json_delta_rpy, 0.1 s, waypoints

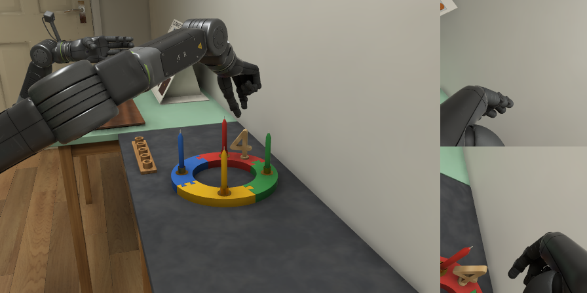R 740 -200 969, 25 -6 -97, 79 59 17, 13, tips 15 27 124, 15 66 126, 6 44 75, -10 40 66, -22 39 59. L 568 203 1072, 29 -95 9, -96 -29 -2, 96, tips 15 12 123, 21 -106 124, 4 -106 125, -13 -107 122, -28 -104 102. Camera 244 -996 1255, 45 81 -38, 87 -49 0

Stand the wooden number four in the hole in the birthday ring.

{"right": {"position": {"x": -27.8, "y": -32.9, "z": 29.0}, "rotation": {"roll": 5.4, "pitch": -1.4, "yaw": -8.6}, "grip": 0.29, "thumb": {"thumb_x": 0.0, "thumb_y": -13.0, "thumb_z": 0.0}, "index": {"index_x": 0.0, "index_y": 12.0, "index_z": 0.0}, "middle": {"middle_x": -0.1, "middle_y": -0.1, "middle_z": 0.0}, "ring": {"ring_x": -0.1, "ring_y": 0.0, "ring_z": -0.8}, "little": {"little_x": 0.8, "little_y": 0.6, "little_z": 0.1}}, "left": {"position": {"x": 0.6, "y": 0.4, "z": -0.6}}}
